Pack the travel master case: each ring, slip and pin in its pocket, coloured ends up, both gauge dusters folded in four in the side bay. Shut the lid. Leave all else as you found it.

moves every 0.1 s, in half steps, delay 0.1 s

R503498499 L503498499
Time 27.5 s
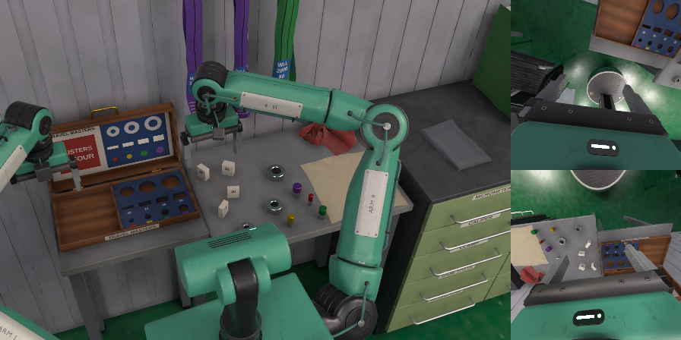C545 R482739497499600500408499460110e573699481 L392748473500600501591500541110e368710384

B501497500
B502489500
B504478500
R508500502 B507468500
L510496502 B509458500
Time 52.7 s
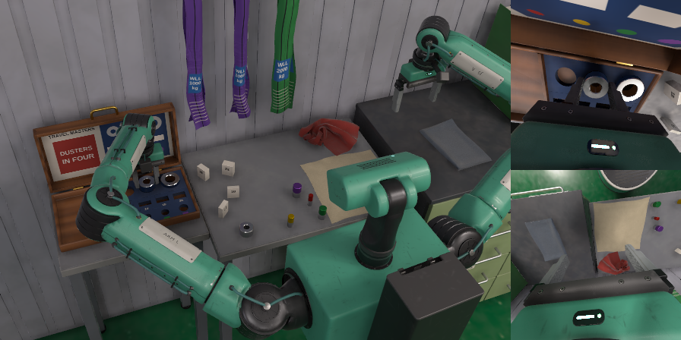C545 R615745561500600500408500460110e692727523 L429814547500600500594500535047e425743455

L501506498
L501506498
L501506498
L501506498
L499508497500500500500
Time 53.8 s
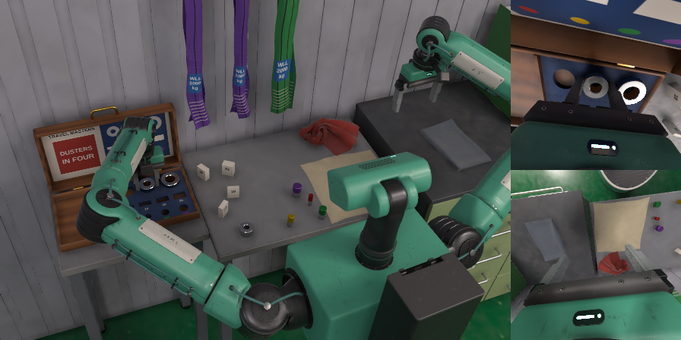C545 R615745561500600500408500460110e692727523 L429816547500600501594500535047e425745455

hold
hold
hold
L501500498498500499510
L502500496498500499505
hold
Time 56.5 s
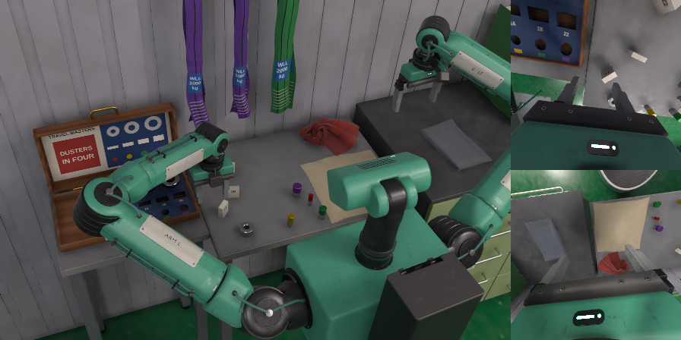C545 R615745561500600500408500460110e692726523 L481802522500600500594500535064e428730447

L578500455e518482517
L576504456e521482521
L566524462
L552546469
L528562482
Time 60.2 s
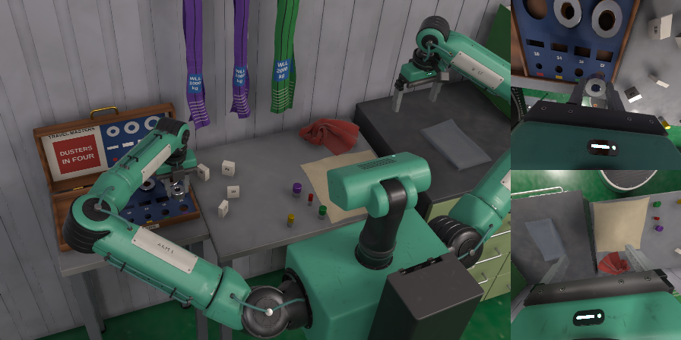C545 R615745561500600500408500460110e692727523 L452801528500600500594500535038e423735441

L418498530e500510513
L418498530e502508519
L419498528e503510521
L419498528e503512526
L420500529e505514531
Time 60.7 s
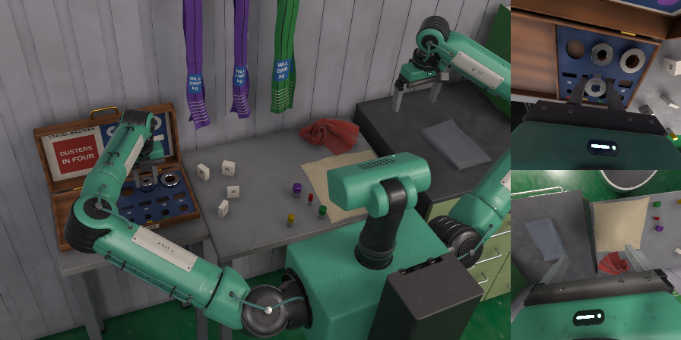C545 R615745561500600500408500460110e692727523 L429802536500600500594500535038e422738443

L425508529e506516534
L447530519
L473550510
L491548500
L499530497
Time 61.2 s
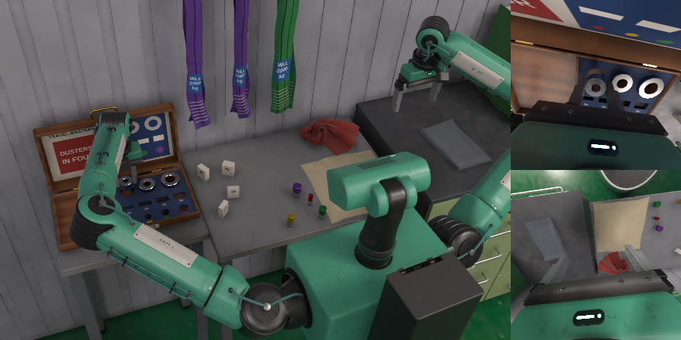C545 R615745561500600500408500460110e692727523 L415810542500600500594500535038e423744449

hold
L503500499
hold
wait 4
L501498498
L501500498
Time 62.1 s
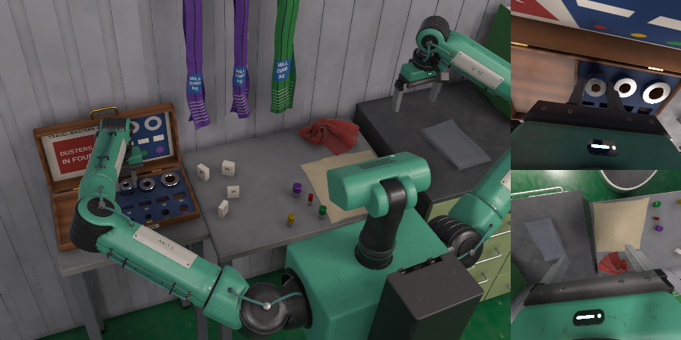C545 R615745561500600500408500460110e692727523 L415813542500600500594500535038e422746449

L501502498
L501504498
L501506498
L501506498
L501506498
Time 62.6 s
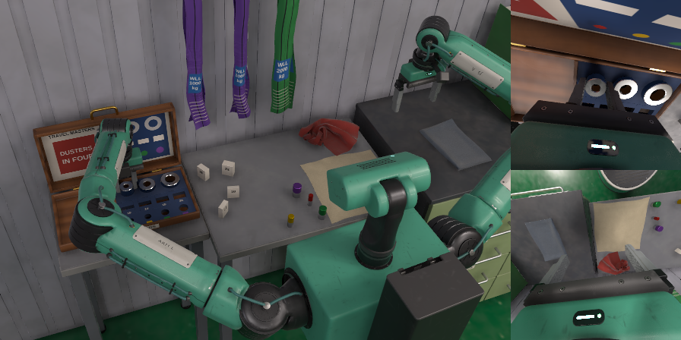C545 R615745561500600500408500460110e692727523 L415814542500600500594500535038e422746450

L501504498
L501504498
L501506498
L501506498
L502510496e503500508
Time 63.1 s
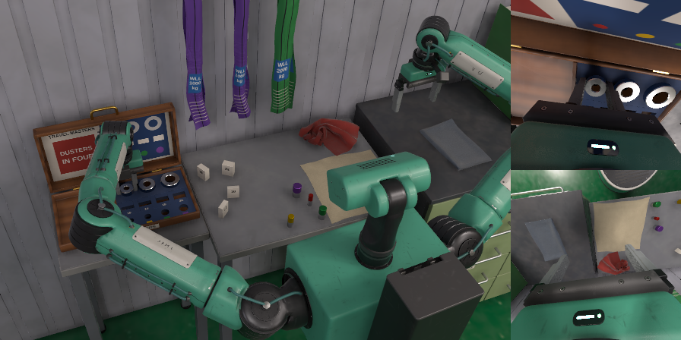C545 R615745561500600500408500460110e692726523 L415816542500600500594500535038e422747450

hold
L500498500500500500500
L501498498
hold
hold
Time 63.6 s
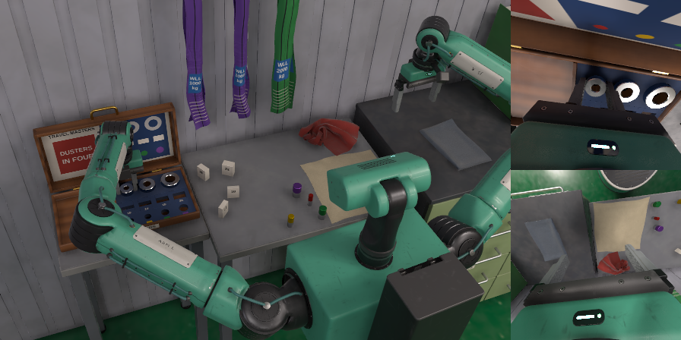C545 R615745561500600500408500460110e692727523 L415816542500600501594500535038e422747450

hold
hold
L502500496498500499510
L502500496498500499507
hold
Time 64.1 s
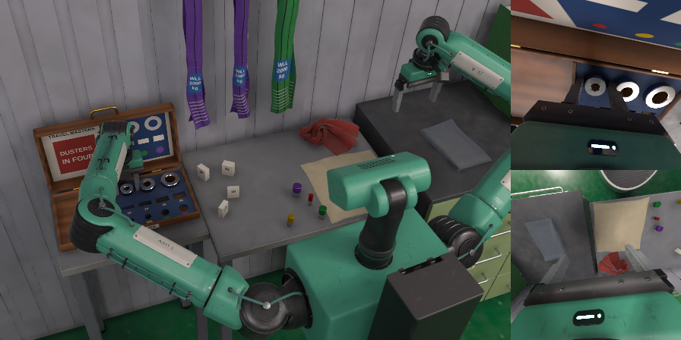C545 R615745561500600500408500460110e692727523 L415816542500600500594500535047e422747450

hold
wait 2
L501490498
L501476498
L503452497500502500500
L513438495500504500497
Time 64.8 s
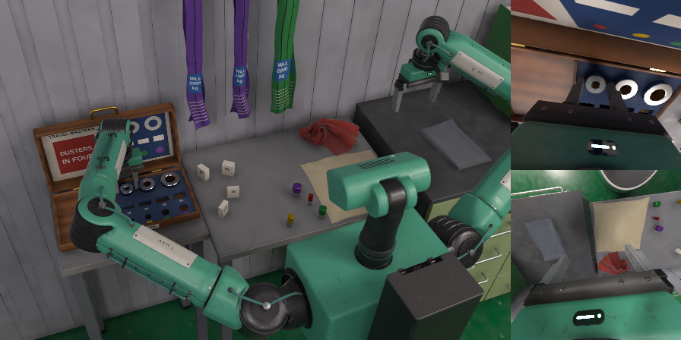C545 R615745561500600500408500460110e692727523 L415813542500600500594500534045e422746450

L539444487500508500500
L564462481500514500500
L577478476500520500500e500482485
L581486473500520500500e501482487
L584490475500522500500e502488492
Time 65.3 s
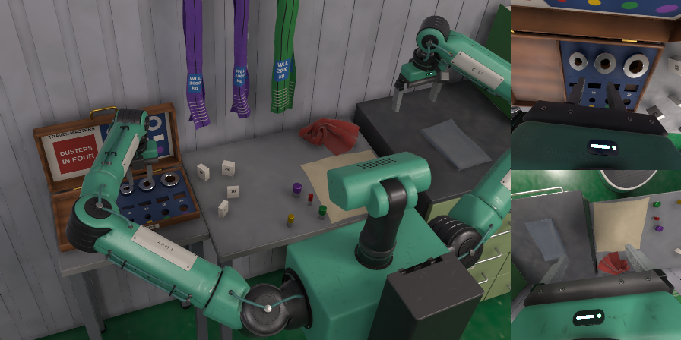C545 R615745561500600500408500460110e692726523 L429802538500600500597500523042e422741446

L585494478498524499500e503492499
L584496480499526497497e505492504
L584500481501530498500e506492507
L584502481500530500500e508492512
L584500481498530499500e509492518
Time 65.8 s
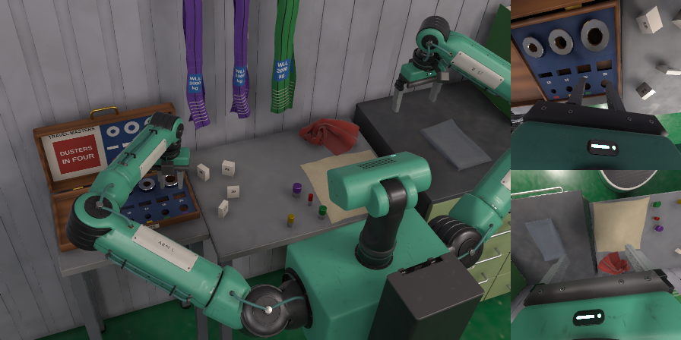C545 R615745561500600500408500460110e692726523 L452802533500600500600500498039e423738444

L583500483499530497500e510492520
L583500483501530498500
L583500483500530500500
L581504482500530500500
L576516483500528500500
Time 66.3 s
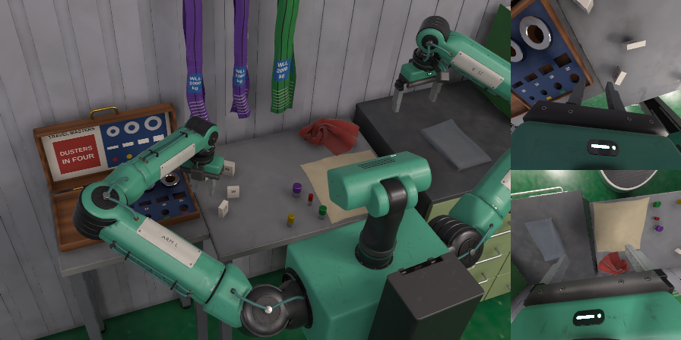C545 R615745561500600500408500460110e692726523 L475802529500600500595500470039e426735450

L567532485501524498500e517502534
L542552491499514497500e509512528
L516562494e502524523
L502550496500502500500
L499530497
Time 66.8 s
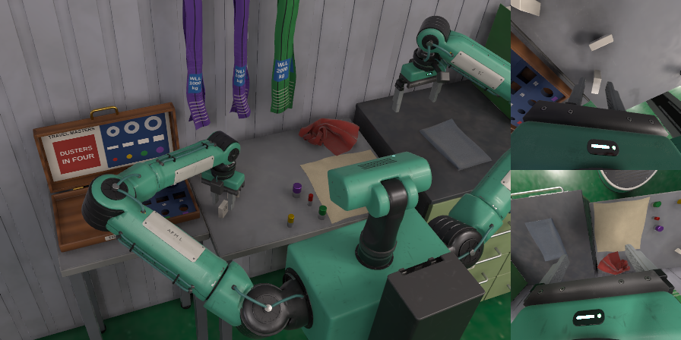C545 R616745561500600500408500460110e692727523 L486815527500600499590500457039e429737457

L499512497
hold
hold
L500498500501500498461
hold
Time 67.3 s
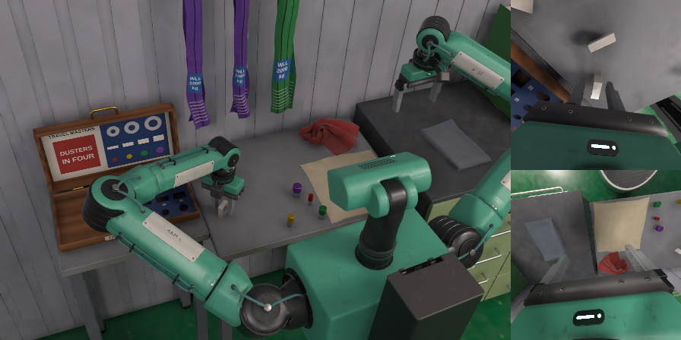C545 R616745561500600500408500460110e692727523 L486817526500600500590500456039e428739458

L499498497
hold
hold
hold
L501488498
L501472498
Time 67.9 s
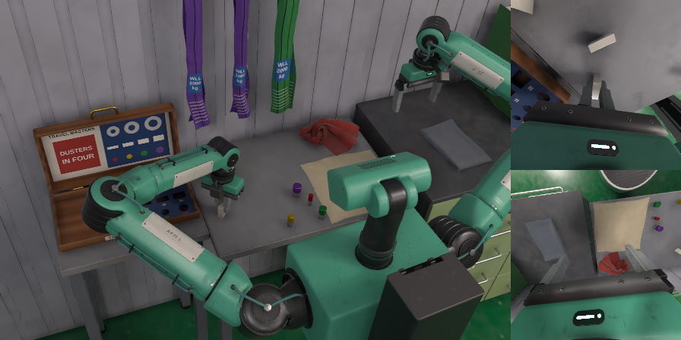C545 R615745561500600500408500460110e692727523 L486817526501600500590499456013e428739458

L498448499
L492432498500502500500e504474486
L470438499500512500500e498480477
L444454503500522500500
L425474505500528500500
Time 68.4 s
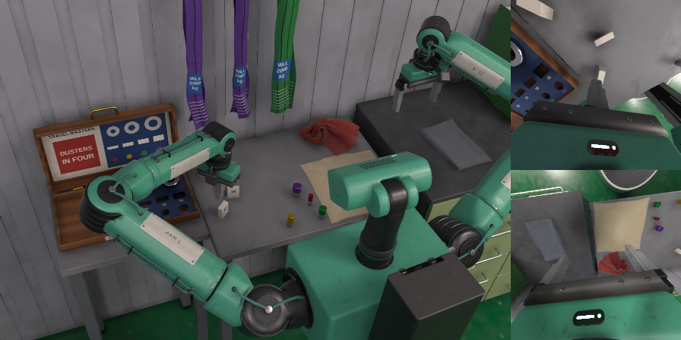C545 R616745561500600500408500460110e692726523 L482803527500600500587500451000e428735453

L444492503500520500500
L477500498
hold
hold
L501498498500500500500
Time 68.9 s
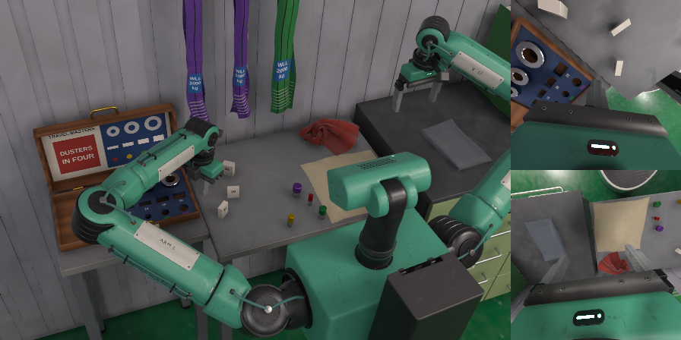C545 R616745561500600500408500460110e692726523 L473801527500600500581500441000e425737448

hold
hold
L506500496500498500510
L515502496500496500520
L531504495500492500500
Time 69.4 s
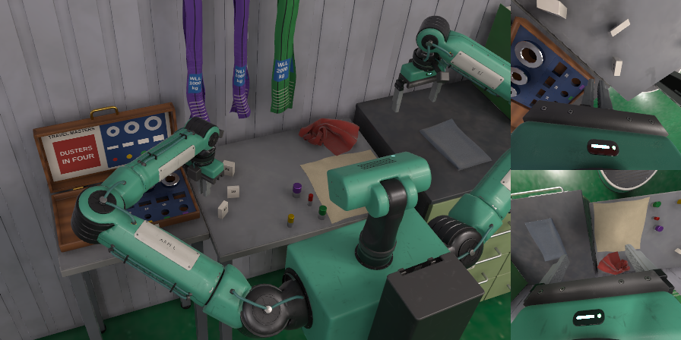C545 R615745561500600500408500460110e692726523 L474802527501600500581499442018e425737448

L543506493502490501516
L550510492502488501500
L550518492500486500504
L536534494500490500500e513500528
L518548495
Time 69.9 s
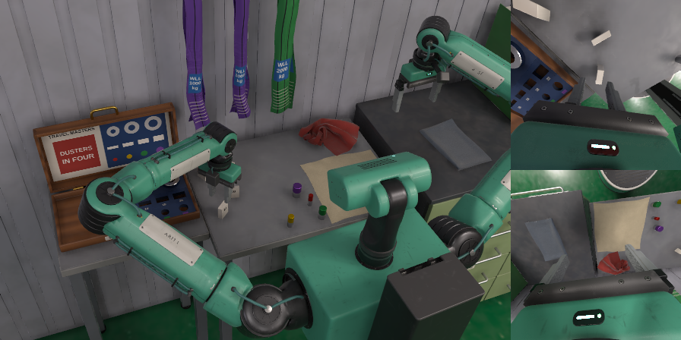C545 R616745561500600500408500460110e692726523 L485805526500600500587500451040e428736454

L506552496500498500500
L502548496
L501534498
L499520497
hold
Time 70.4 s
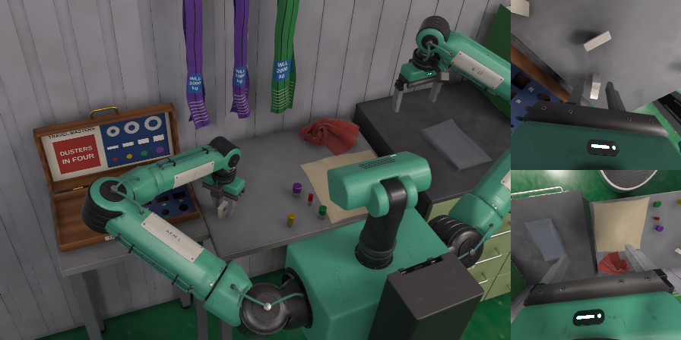C545 R615745561500600500408500460110e692726523 L487817526500600500588500452040e428740458

hold
L501498498500500500460
hold
hold
hold
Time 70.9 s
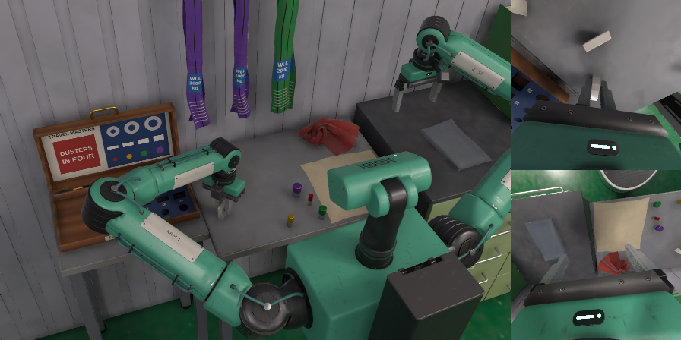C545 R616745561500600500408500460110e692726523 L487818526500600500588500452013e428740458

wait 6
L496500498
hold
hold
hold
L499498497
L499494497
L501488498
L501482498
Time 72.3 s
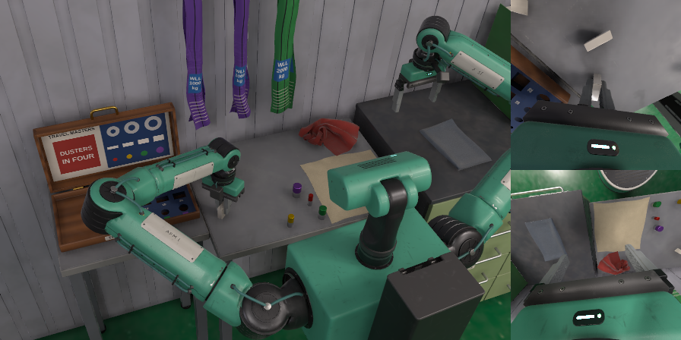C545 R615745561500600500408500460110e692726523 L486818526500600500588500452013e428741458

L501478498e505486498
L499474497
L501472498
L499476497
L499486497
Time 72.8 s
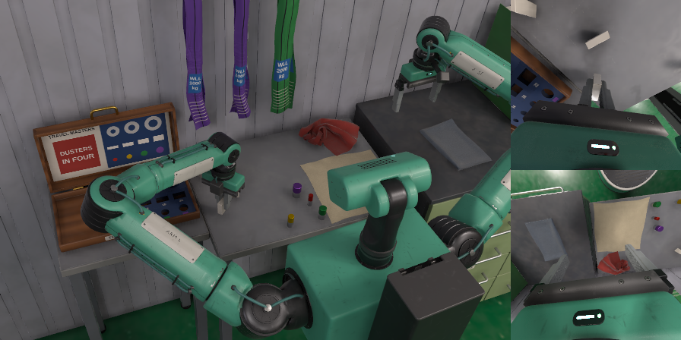C545 R616745561500600500408500460110e692727523 L487812526500600500588500452013e428738456

hold
L501496498
hold
hold
hold
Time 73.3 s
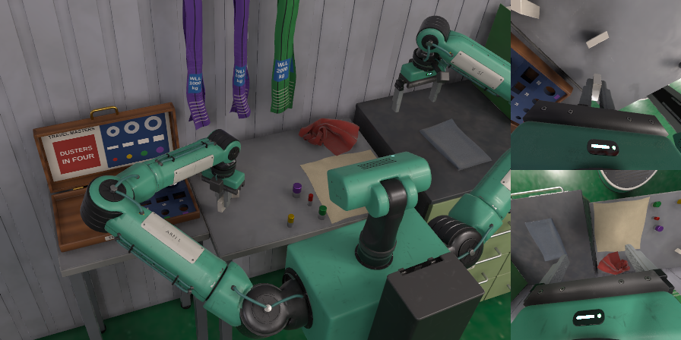C545 R615745561500600500408500460110e692726523 L487810526500600500588500452013e428737456

L498490499
L496478498500502500500
L485468500500506500500
L467464500500512500500
L446476502500520500500
L430490503500524500500e481512469
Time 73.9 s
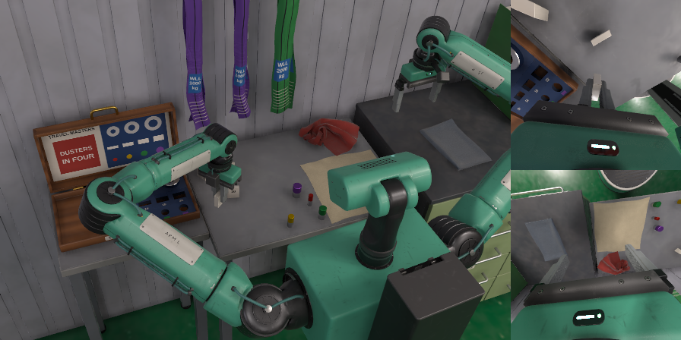C545 R616745561500600500408500460110e692726523 L483805526500600500585500448013e427736453

L425500505500526500500e480516471
L424498507500528500500e481520474
L425498505500528500500e483520475
L423498504500528500500e485518475
L423498504502528501500e488516479
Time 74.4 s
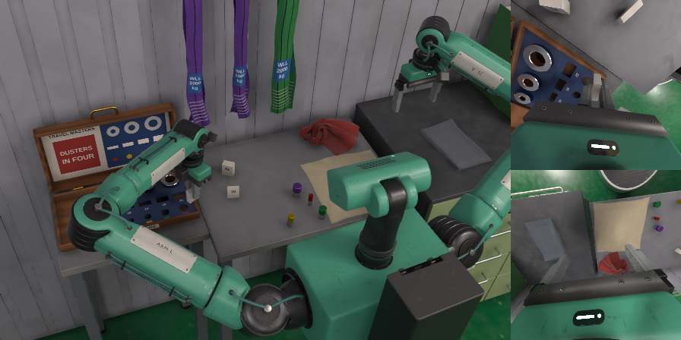C545 R615745561500600500408500460110e692727523 L463804528500600500570499429013e422741445

L425498505502526501500
L425498505500526500500
L425498505500528500500
L425498505500528500500
L428500504500526500500e495510496
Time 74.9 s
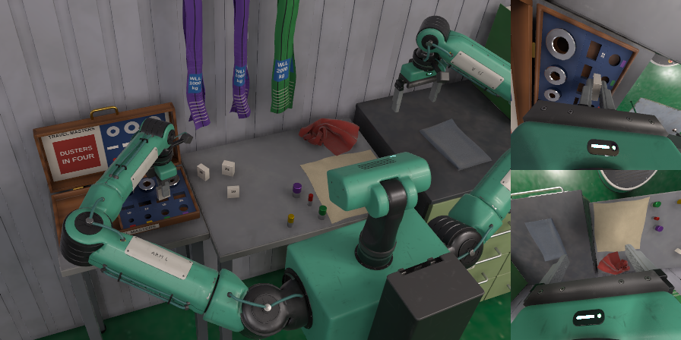C545 R615745561500600500408500460110e692727523 L443804529501600500549500413013e419746439

L444518503502520501500e496510498
L463536503502514501500
L484536501
L496524498
L502510496
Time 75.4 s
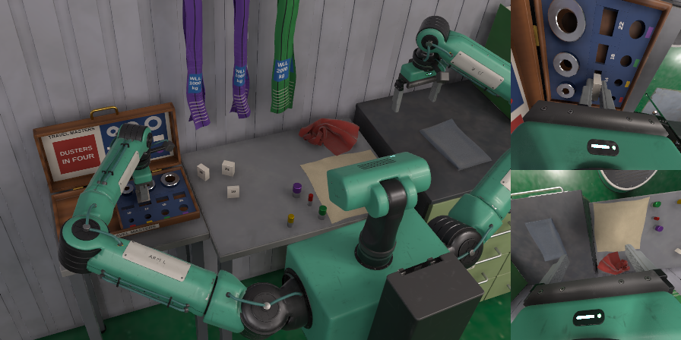C545 R615745561500600500408500460110e692727523 L429810531501600500535500406013e417750438

hold
hold
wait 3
L503496499
hold
hold
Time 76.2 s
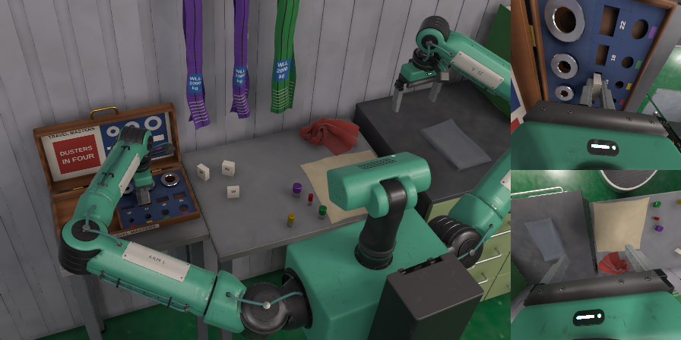C545 R615745561500600500408500460110e692727523 L430812530500600500535500406013e417750438

hold
L503498499
L504498495
L504498495
L503498497
L501500498
L501502498
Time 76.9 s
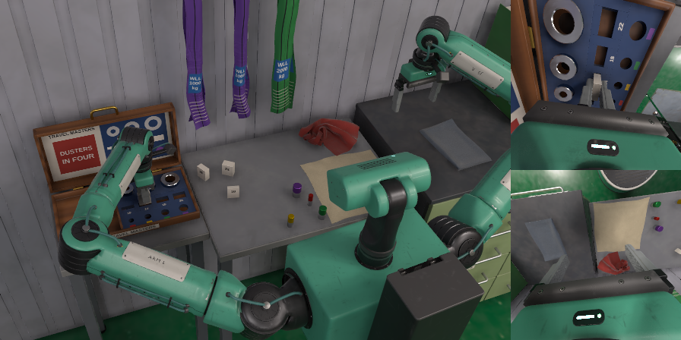C545 R615745561500600500408500460110e692727523 L430812530500600500535500406013e417750438

L501504498
L501506498
L501508498
L501510498500502500500
L501508498
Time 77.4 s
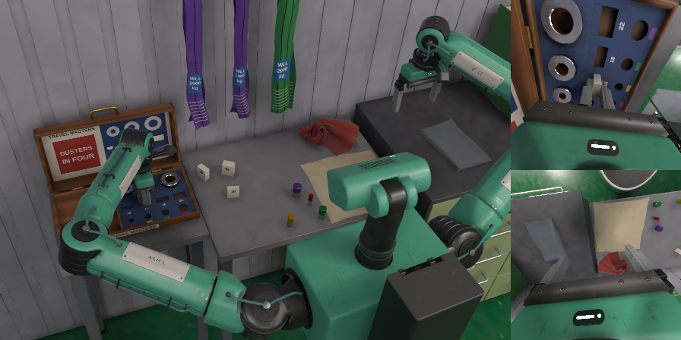C545 R615745561500600500408500460110e692727523 L430813530500600500535500406013e417751438

L501506498500500500500
L501506498
L501506498
L501510498
L501514498
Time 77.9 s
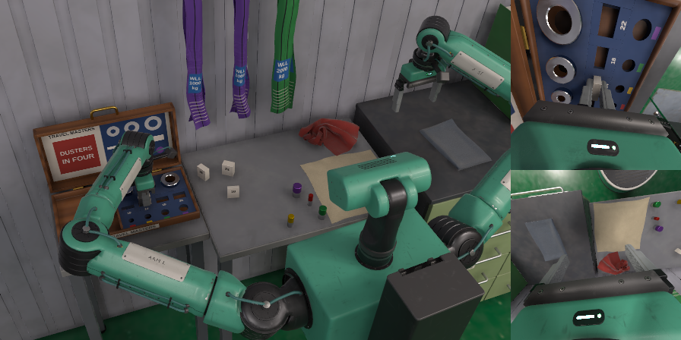C545 R615745561500600501408500460110e692726523 L430815530500600500534500406013e417752438

L500498500500500500500
L501498498
hold
hold
hold
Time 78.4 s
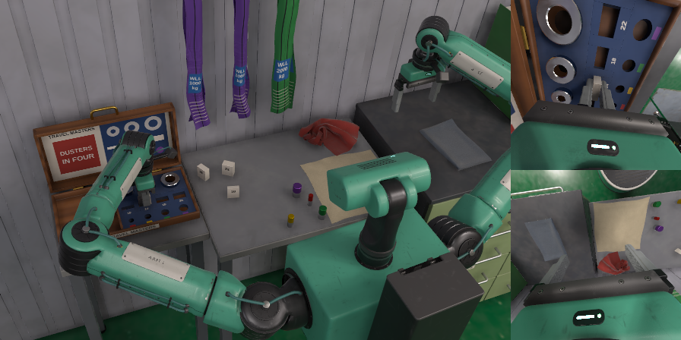C545 R615745561500600500408500460110e692727523 L430815530499600500534500406013e417752438

hold
L501500498501500498510
L501500498501500498508
hold
hold
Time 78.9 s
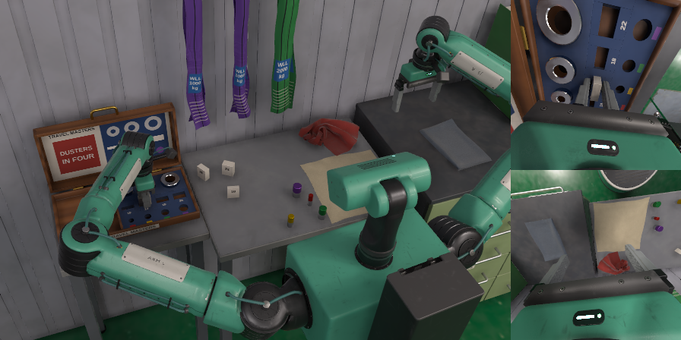C545 R615745561500600500408500460110e692727523 L430816530500600500534500406023e417752438

hold
hold
L501488498
L501474498
L504452500
L511438501500500500505
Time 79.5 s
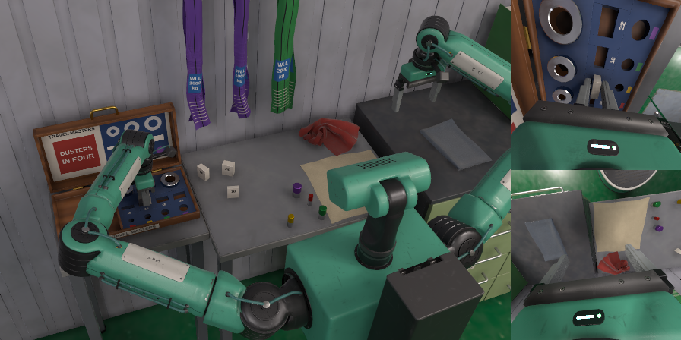C545 R615745561500600500408500460110e692727523 L430813530500600501534500406021e417752438

L536444503e512470517
L562460509499500502510
L579478515
L584494514498500499504
L586500514499502497500
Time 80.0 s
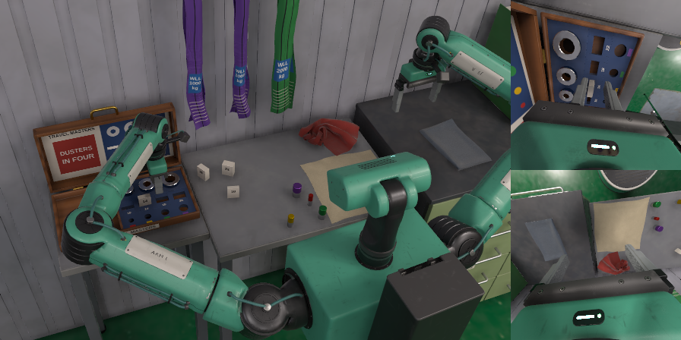C545 R615745561500600500408500460110e692726523 L442801532499600500534500406031e420745442

L586500514501504498500e520486542
L586500514500508500500e525482547
L585500515500512500500e526488549
L587504516500514500500e527494552
L585504517501516498500e530494554
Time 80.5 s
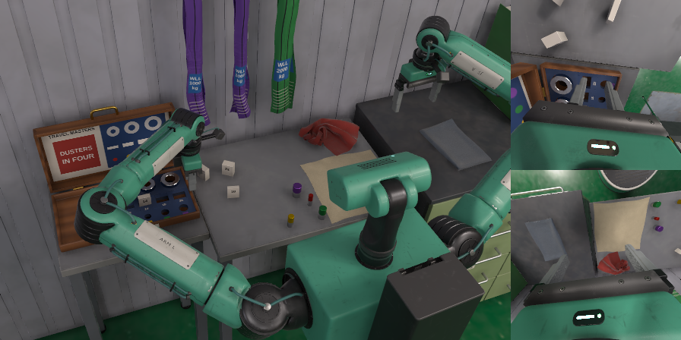C545 R615745561500600500408500460110e692726523 L465802537500600500529500404035e425742454

L585504517501516498500e533492553
L583508516500516500500
L579520515502516501500
L567534511501514498500
L541550506501508498500e517520534
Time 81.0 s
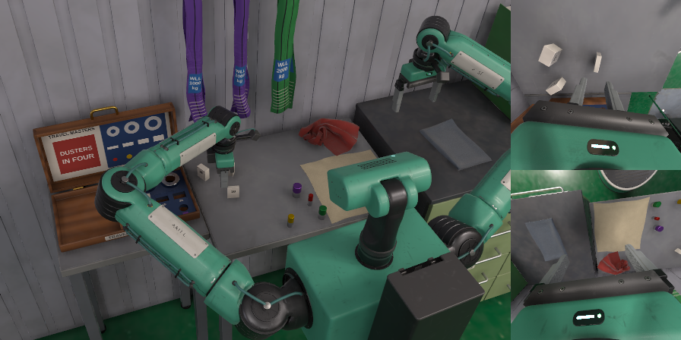C545 R616745561500600500408500460110e692726523 L488805542499600500514500401035e434741468

L517560501e506524520
L501550498e501520512
L497532497e499516506
L499512497
L499502497
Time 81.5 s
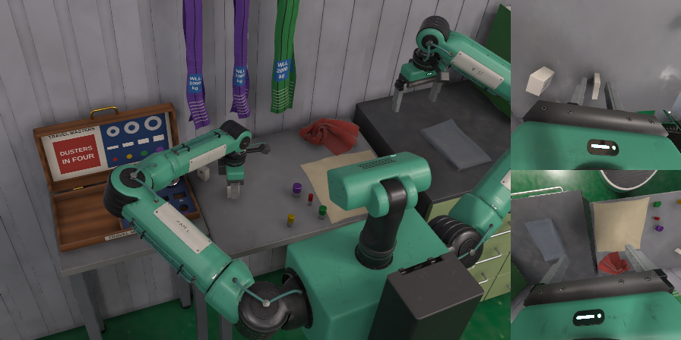C545 R615745561500600500408500460110e692727523 L494818543500600500511500401035e436745473

hold
L499498497500500500464
hold
hold
hold
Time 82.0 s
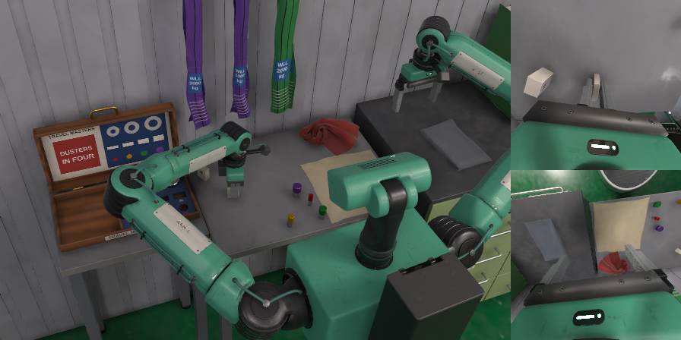C545 R616745561500600500408500460110e692727523 L494818543500600500511500401009e435746473

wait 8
L499490497
L499478497
L499458497
L496442498
L489432495
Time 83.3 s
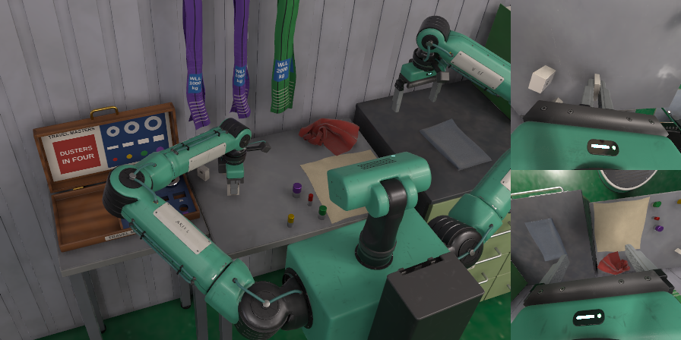C545 R616745561500600500408500460110e692727523 L493814543500600500511500401009e435744472

L477432494500498500500e496474480
L455454488500496500500e486482469
L435476483500494500500e476496462
L425492481500492500500e469508457
L423496480500492500500e471510458
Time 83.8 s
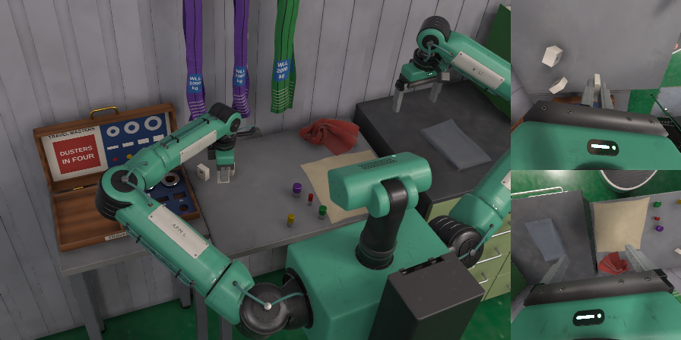C545 R616745561500600500408500460110e692727523 L485800541500600500514500401009e432739464

L425498481500494500500e473512459
L425498481500494500500e475512460
L425498481499492502500e476512460
L425498481499492502500e479512464
L425498481500494500500e480512462
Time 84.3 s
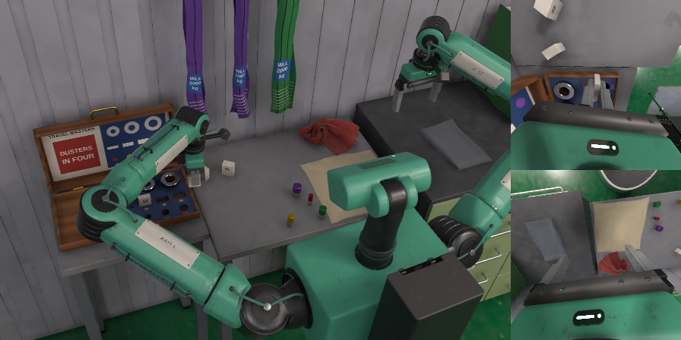C545 R615745561500600500408500460110e692727523 L464800536500600500520500402009e425742452

L425498481500494500500e482512463
L425498481500492500500e484510464
L427498482502492501500
L427498482501494503500
L425498481499494502500
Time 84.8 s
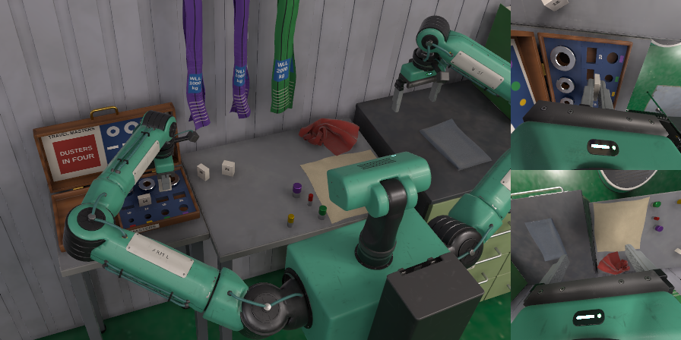C545 R615745561500600500408500460110e692726523 L444800532500600500527500404009e420745442

L425498481500494500500
L427500482500492500500e491510476
L430508481500492500500e493508481
L438520482500494500500e493512486
L461538489
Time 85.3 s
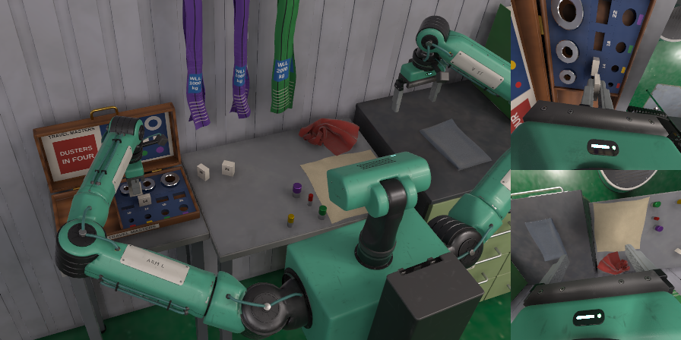C545 R615745561500600500408500460110e692726523 L424801527500600500533500406009e417748434

L485550495
L496542498
L501526498
L503510499
hold
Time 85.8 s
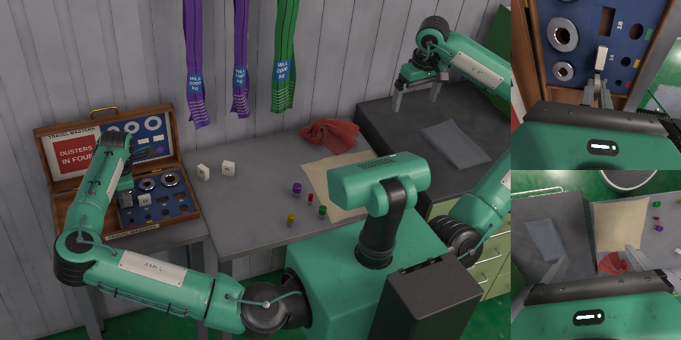C545 R615745561500600500408500460110e692726523 L418812525500600500534500406009e415753432

hold
L501496498
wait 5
L503498499
hold
hold
L501498498500498500500
L501500498
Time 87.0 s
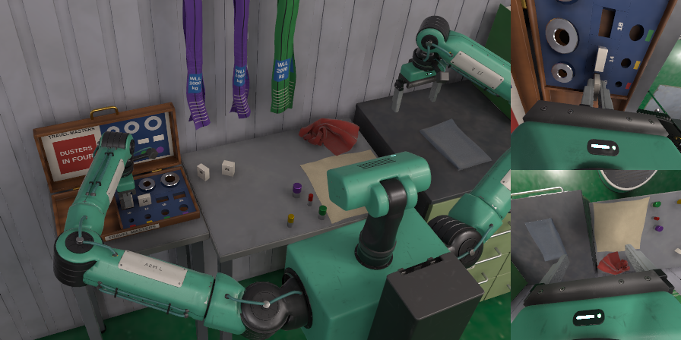C545 R615745561500600500408500460110e692726523 L418812526500600500534500406009e415753433

L501502498
L501504498
L501506498
L501506498
L501506498
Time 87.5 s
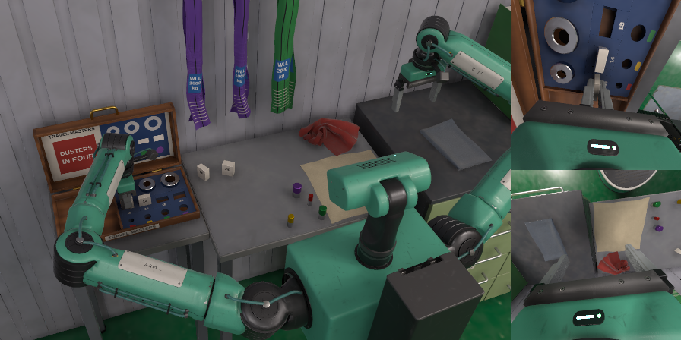C545 R615745561500600500408500460110e692726523 L418813526500600500535500406009e415754433

L501506498
L501508498
L503508499
L503506499
L501508498
